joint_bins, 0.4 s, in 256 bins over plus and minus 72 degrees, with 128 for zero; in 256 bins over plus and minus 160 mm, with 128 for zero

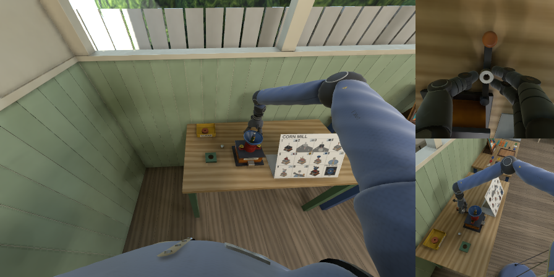R joints 90 19 -131 59 -57 23 -145, 934 -264 794, -9 -1 -100, 16 -99 0, 26, tips 0 -25 176, 15 24 178, -15 23 178. Torso joints 800. Base. Camera 139 3 1614, 67 8 -74, 11 -99 0

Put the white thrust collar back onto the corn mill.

128 128 128 128 128 128 128 12 128 127 128 128 129 128 128 128 128 128 128 128 128
